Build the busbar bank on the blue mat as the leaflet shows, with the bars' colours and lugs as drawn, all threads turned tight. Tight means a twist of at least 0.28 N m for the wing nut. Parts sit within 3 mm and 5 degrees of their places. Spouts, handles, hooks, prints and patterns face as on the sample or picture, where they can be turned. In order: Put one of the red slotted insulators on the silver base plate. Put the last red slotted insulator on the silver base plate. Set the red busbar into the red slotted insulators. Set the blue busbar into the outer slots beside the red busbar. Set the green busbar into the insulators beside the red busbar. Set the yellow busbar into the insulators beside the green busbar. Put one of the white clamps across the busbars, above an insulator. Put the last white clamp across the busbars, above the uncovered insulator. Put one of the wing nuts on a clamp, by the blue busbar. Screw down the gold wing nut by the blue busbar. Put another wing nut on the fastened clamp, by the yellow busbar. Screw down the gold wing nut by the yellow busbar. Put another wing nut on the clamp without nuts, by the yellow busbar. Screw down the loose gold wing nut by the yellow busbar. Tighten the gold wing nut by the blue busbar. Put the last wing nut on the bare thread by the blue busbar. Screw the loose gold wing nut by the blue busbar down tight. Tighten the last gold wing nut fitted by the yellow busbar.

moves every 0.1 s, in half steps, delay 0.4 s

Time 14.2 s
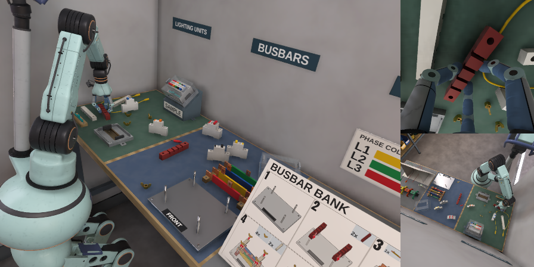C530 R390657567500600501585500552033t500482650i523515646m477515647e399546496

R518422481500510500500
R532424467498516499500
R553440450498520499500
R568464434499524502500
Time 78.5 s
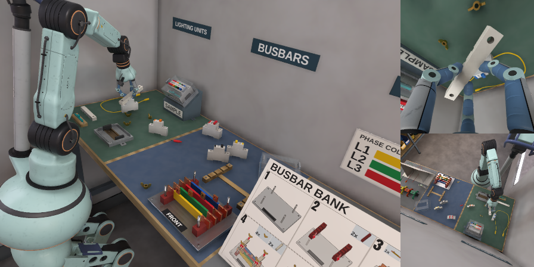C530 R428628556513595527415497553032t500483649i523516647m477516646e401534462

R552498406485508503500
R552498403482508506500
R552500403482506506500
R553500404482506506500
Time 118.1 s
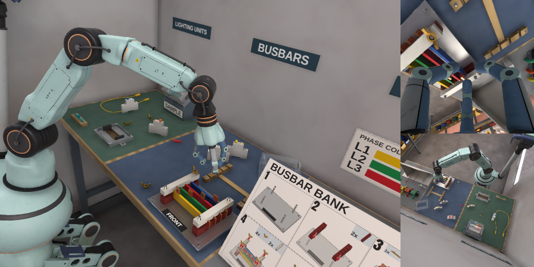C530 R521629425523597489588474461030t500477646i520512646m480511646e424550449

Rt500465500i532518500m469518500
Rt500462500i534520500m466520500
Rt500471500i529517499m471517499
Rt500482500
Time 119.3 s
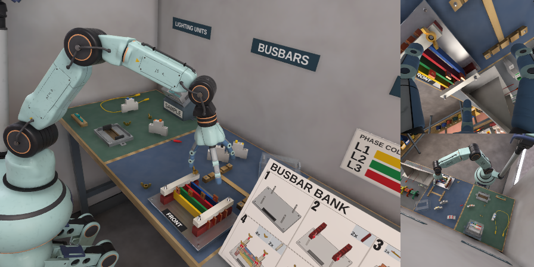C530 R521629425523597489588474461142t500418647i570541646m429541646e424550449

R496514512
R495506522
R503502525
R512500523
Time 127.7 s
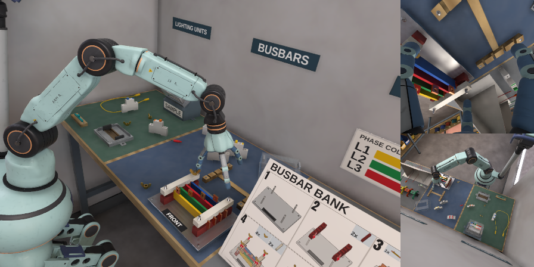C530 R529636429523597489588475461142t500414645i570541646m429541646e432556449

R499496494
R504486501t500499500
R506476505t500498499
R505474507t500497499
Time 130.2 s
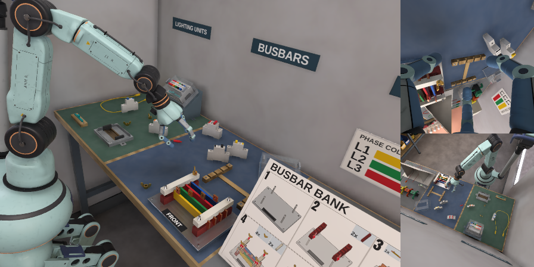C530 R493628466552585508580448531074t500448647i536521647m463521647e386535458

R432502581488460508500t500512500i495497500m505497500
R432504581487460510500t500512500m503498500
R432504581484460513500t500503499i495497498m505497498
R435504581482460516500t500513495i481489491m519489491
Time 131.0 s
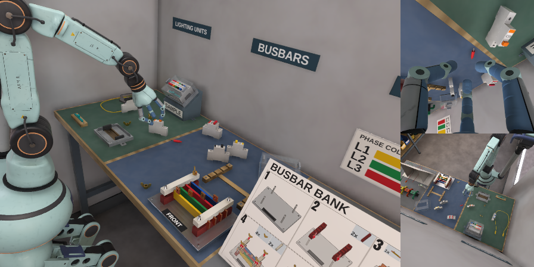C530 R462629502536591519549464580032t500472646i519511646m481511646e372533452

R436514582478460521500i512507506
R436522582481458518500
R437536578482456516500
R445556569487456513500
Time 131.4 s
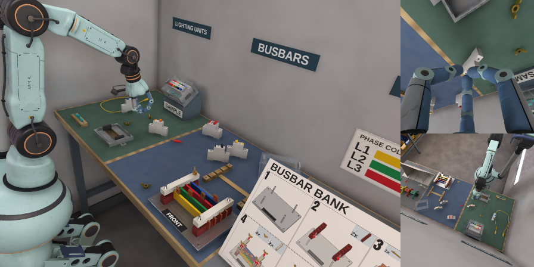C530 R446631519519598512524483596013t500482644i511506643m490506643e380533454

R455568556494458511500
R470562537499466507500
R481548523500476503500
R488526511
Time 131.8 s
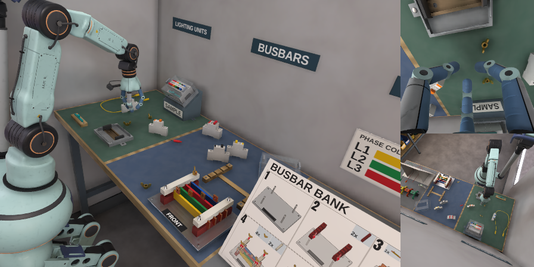C530 R432637536504600501493500600029t500477647i520511647m481511647e389537466

R497508503502498501500
R500500500
hold
R500502500
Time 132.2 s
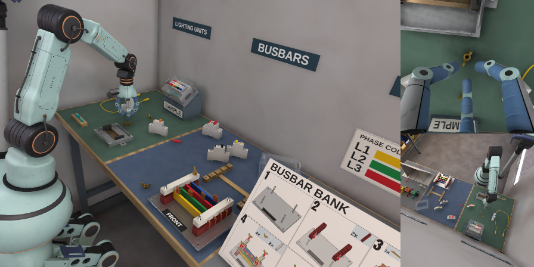C530 R426649543501600499470501596030t500477647i520511647m481511647e394541477

R498516493
R496532486500500503500
R496540489
R499540494
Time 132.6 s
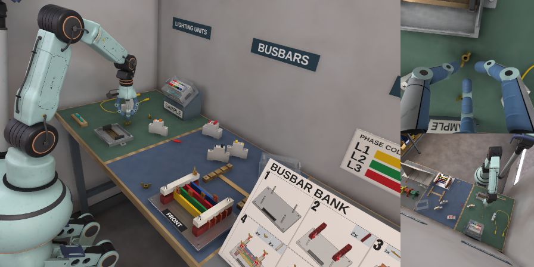C530 R425649544500600500470500596030t500477647i520511647m481511647e394541478

R500530500
R500520500
R500510500
hold
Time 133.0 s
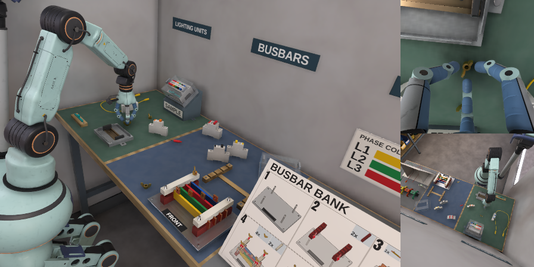C530 R425656542499600500470499596030t500477647i520511647m481511647e395542479

hold
Rt500505500i496497500m504497500
hold
Rt500506500i496497500
Rt500505500i495498500m505497500
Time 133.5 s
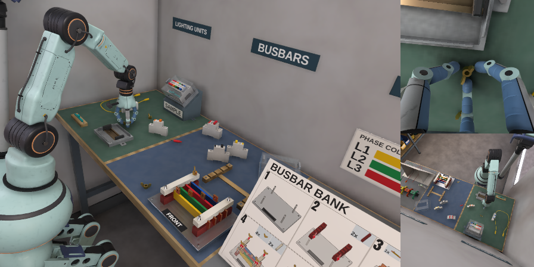C530 R425660542499600500470500596029t500477647i520511647m481511647e396543481

Rt500505500i495498500m505497500
Rt500505500i495498500m505497500
Rt500501500i497498500m506496499
Rt500503499i497497499m505497498
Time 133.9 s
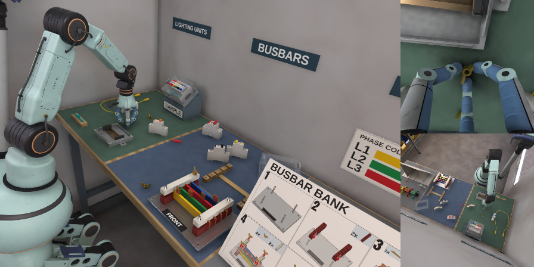C530 R425660542499600500470499596021t500482647i516509647m483510647e396543481

Rt500507496i492494495m510494494
Rt500512494i488492492m513492492
Rt500513494i487491491m512492493
Rt500511494i488491492
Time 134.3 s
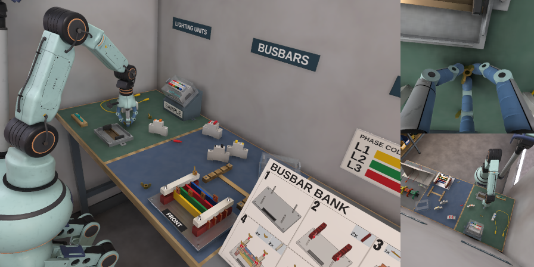C530 R425659542499600501470499596016t500485648i513508648m484509648e396543481

Rm510493495
Ri489490493
hold
R500486500
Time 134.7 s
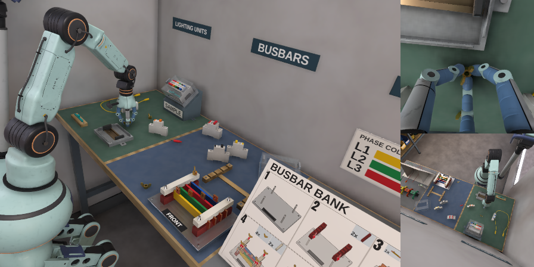C530 R425660541499600500470500596011t500486646i510508646m488508646e396543481

R500462500
R501442498t500508497i494493496m505495497
R502432494
R506424487500498500500t500509496m504494497
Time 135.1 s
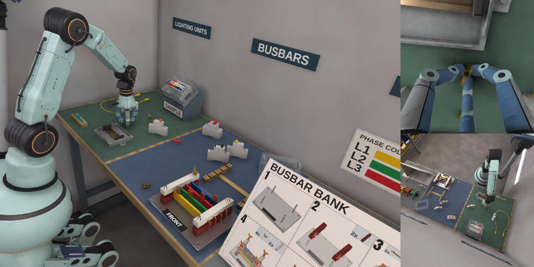C530 R425660542499600500470500596011t500486646i511507646m488508646e396543481

R511416473500494500500t500511495i493492495m505494497
R520422452500492497500
R532438428502492494500t500512494i492491494m506493496
R540460412503490490500t500513493i490490493m508492495
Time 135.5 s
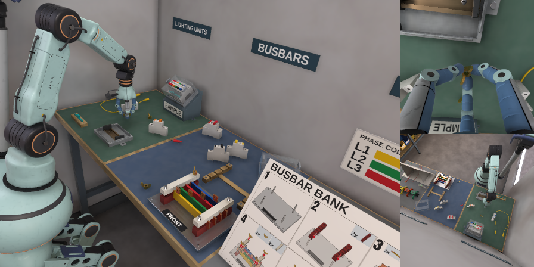C530 R425646541499600500470499595012t500485647i511506646m488507646e393540476

R545478403504490488500
R545490400506490487500t500512494
R546492398504492485500
R546492396504492485500
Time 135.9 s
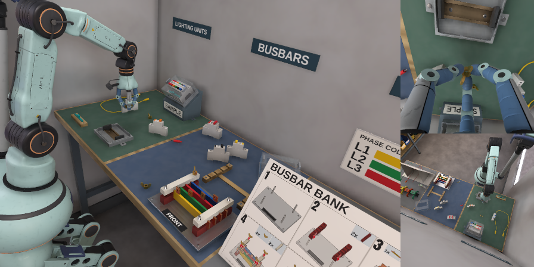C530 R431631528502600502464499593011t500486647i511506646m488507646e387536463

R546494398504490485500
R546496398500490487500
R547496397496492489500
R549500398493492492500
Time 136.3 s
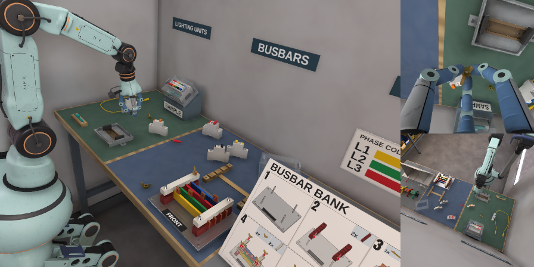C530 R441628506512599508458498591011t500486647i511506646m488507646e376533451

R549502398491492495500
R549502398490492497500t501513494i491490494m507491496
R547502397490492497500
R547504397490492500500
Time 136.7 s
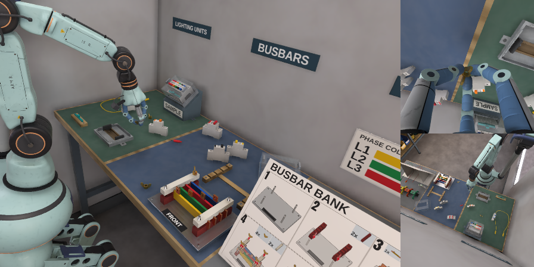C530 R451627484519598510451501587011t500486647i511506646m488507646e365533450

R549506398492492504500
R550508396492492509500
R550510396493492512500
R550512396494490513500
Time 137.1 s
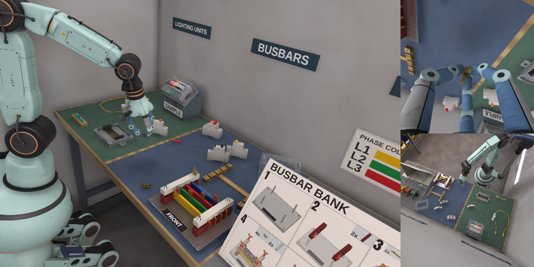C530 R461627462521598505446507584011t500486647i510506646m487507647e368533457

R549512398496490515500
R547512397496492515500
R548514400494492513500t501514493i493490494m506491495
R537524422496494512500
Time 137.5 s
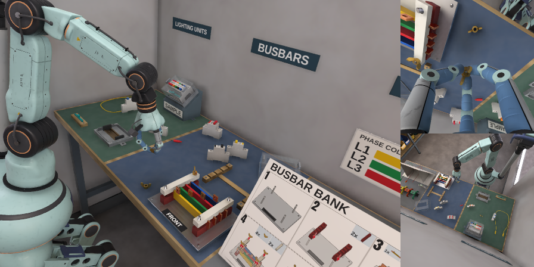C530 R472629440513599503440506579011t500486647i510506646m487507647e384534458

R522536454498496506500
R508534481t501512494i495492496m504493497
R501516496t501511495i496493497m503494498
Ri496494497
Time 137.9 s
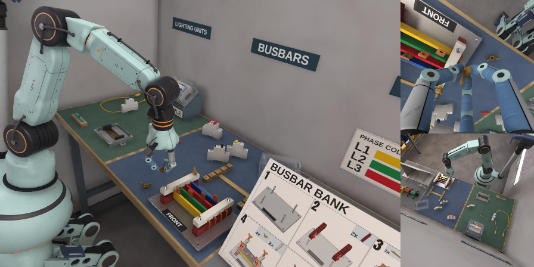C530 R482631419502600501434501575011t500485647i510505646m487507646e404539451

Rm503494497
R500500500t501512494
R500502500498500499500
R498506499499500494500
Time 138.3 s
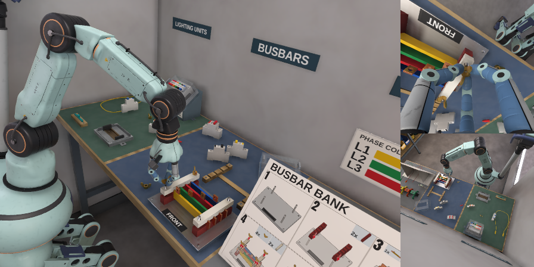C530 R484637415500600500433500574012t500485647i510506646m487507647e411542447

R497510500501500493500
R497512500501500493500
R498512499501500493500
R500510500
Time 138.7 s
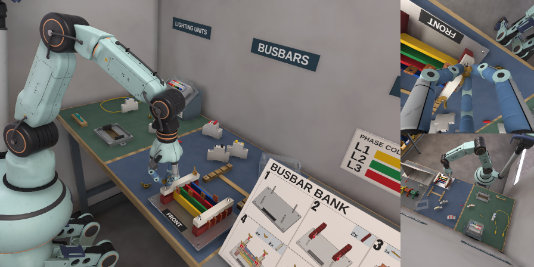C530 R484637415502600500433501574012t500486647i510506646m487507646e410542447

R500510500
R500512500
R500510500
hold
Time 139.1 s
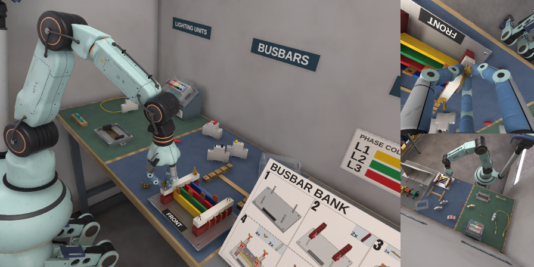C530 R483640414507600500433504574012t500486647i510506646m487507646e409541447

hold
R500502503500546500500t500513494i494491496m506492496
R502502504500594500500t500514493i493490495m508491495
R502502504500610500500
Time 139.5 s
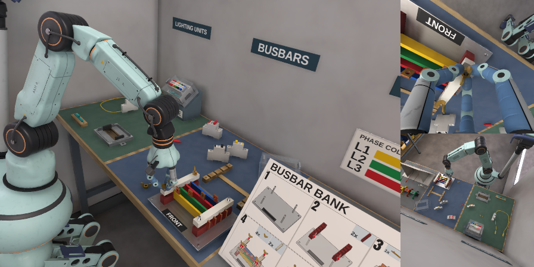C530 R483641414507600500433504574011t500486647i510506646m487507646e409541447

R503502503500612500500i493491495m507490495
R503502503500612500500
R503502503500614500500
R503502503500612500500
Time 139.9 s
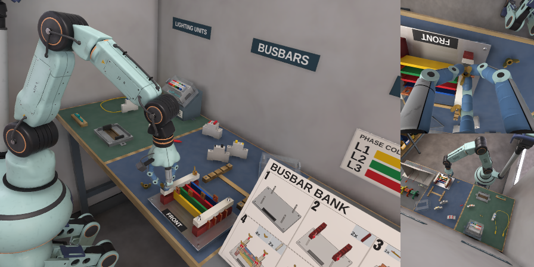C530 R483641415506600497472504596011t500486647i510505646m488507646e409541448

R503502500498610499500i493492495m505490496
R503502500498610499500
R503502500500612500500
R504502498500612500500
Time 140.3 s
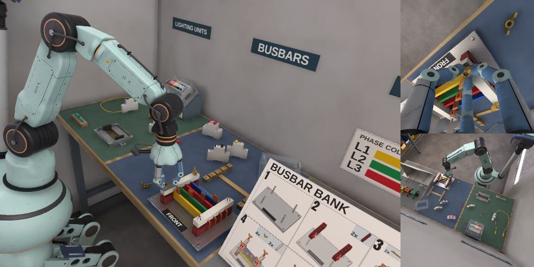C530 R484641415502600493554505584011t500486647i510505646m488507646e410542448

R503502497500612500500
R500502497498612499500
R500502497498604499500
R500502497501566498500
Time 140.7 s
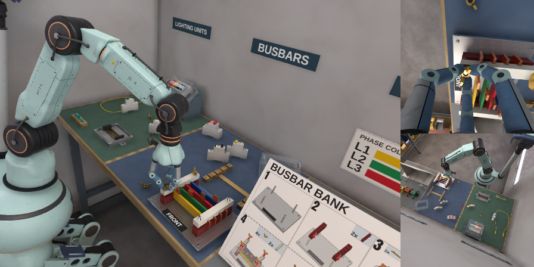C530 R484642415496600494599505516011t500486647i510505645m487507646e413543448

hold
R500502500500504500500
hold
hold
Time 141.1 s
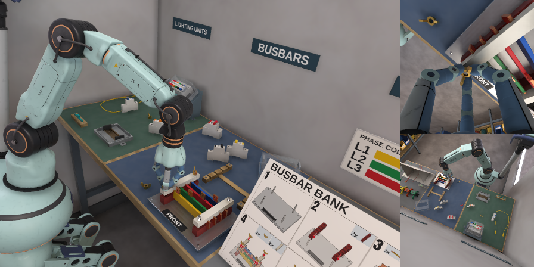C530 R485642415493600497581504442011t500486647i510505645m487507646e416545446

R499502502500498500500t500511495i496494497m505493497
Rt500504498i498498499m502497499
Rt500499500i501500500m499500500
Rt500497500i503501500m497501500
R500502500t500495500i505502500m495502500
Rt500492500i510505501m492504500
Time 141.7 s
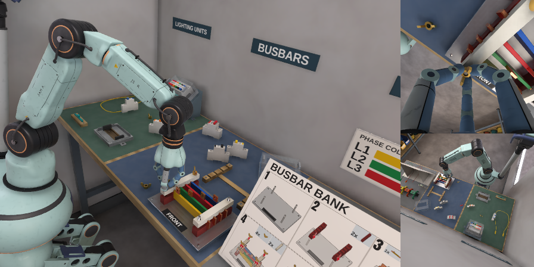C530 R485642415493600498578504438011t500486647i510506646m487507646e416545446

Ri510505501m492504500
Rt500497500i506504501m496502500
R500496500i502501500m499500500
R501478498m501500500
R504458495498500496500
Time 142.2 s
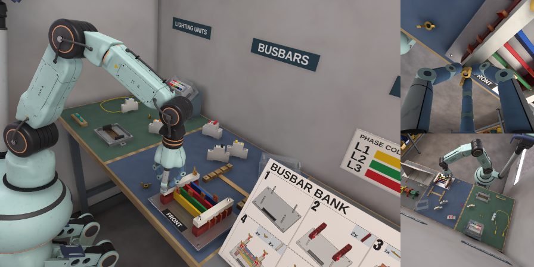C530 R485642415493600498579505438021t500480647i515508646m483510646e416545446

R514456486493500487500m501500500
R529466474488500477500
R535472469486498473500
R535478469486498473500
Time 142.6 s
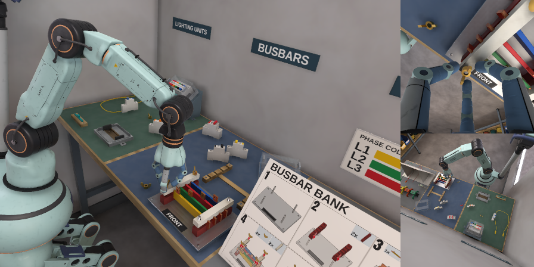C530 R485640415493600498579504439031t500477647i520511646m479512646e416544446

R527482476488500477500
R518488484491500482500
R510494490
hold
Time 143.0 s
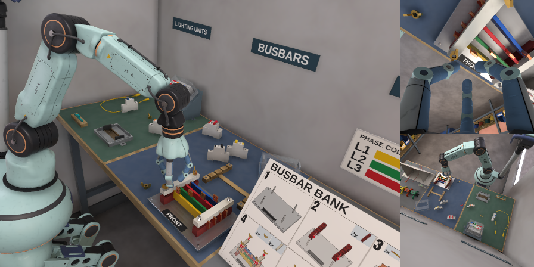C530 R490632410508599491579488439030t500477647i520511646m480512646e411542447

hold
hold
hold
hold
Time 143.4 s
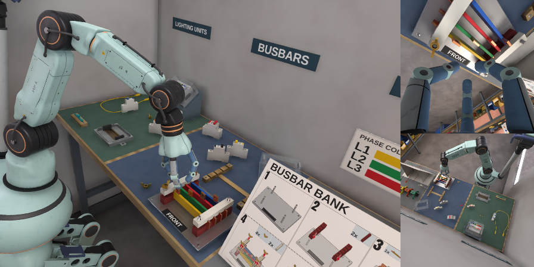C530 R495629405520597484576474441030t500477647i520511646m480512646e408541448

Rt500488499i510506500m490506500
Rt500476499i520512500m480512500
Rt500466500i529517500m471517500
Rt500463500i533520500m466519500
Rt500463500i532519500m468518500
Rt500474499i524514499m476514499
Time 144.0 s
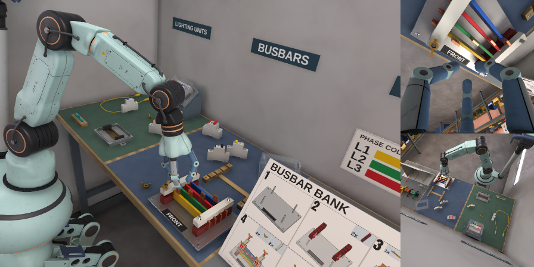C530 R495629405520597484576474441034t500475647i522512646m479512646e408541448

Rt500487499
hold
hold
hold
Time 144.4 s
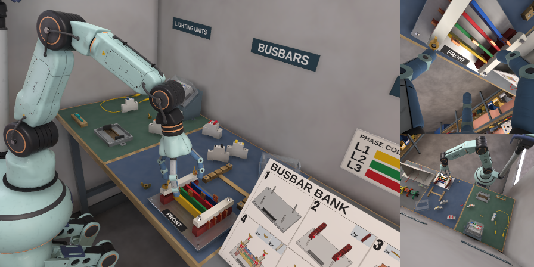C530 R495629405520597484576474441118t500431647i557533648m442533648e408541448

R500512500
R502524501
R502530501
R502526501
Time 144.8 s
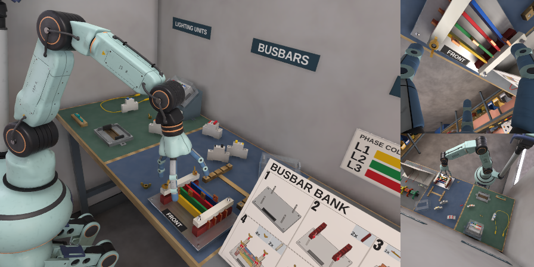C530 R495629405520597484576474441142t500418647i571541646m429541646e408541448

R507516508
R517506514
R525500510
R530500501
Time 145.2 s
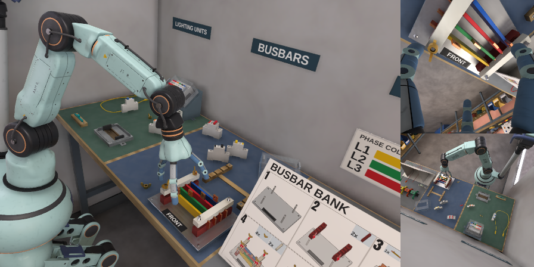C530 R496633405520597484576474441142t500418646i571541646m429541646e410541447

R526502493
R523500488
R518500481t500502501
R509500476
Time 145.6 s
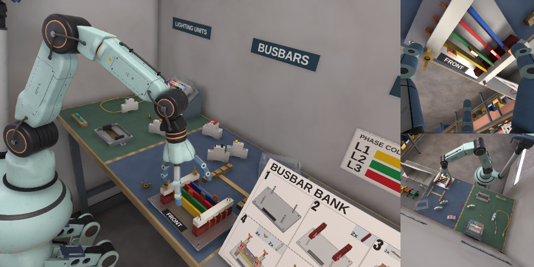C530 R499635407520597484576474441142t500418646i571541646m429541646e412543447

R500500474
R492500475t500504502
R484502479t500504502
R477502484
